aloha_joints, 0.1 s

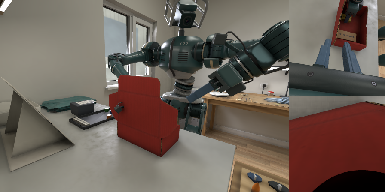R joints 80 10 -110 78 -95 66 -110, 459 -11 820, -1 1 -100, 1 -100 -1, 43. L joints 93 60 -101 76 144 -73 -84, 513 266 1045, 0 -77 -64, -100 -2 2, 24. Torso joints 438. Base. Camera 894 382 1127, -77 -60 -22, -62 79 2
[1.625, 1.048, -1.765, 1.334, 2.513, -1.267, -1.471, 0.22, 1.390, 0.175, -1.928, 1.358, -1.665, 1.154, -1.918, 0.39, 0.438, 0.000, 0.000, 0.000]

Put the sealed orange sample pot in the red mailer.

[1.625, 1.049, -1.765, 1.336, 2.513, -1.267, -1.471, 0.22, 1.441, 0.200, -1.905, 1.419, -1.640, 1.195, -1.899, 0.39, 0.438, 0.000, 0.000, 0.000]
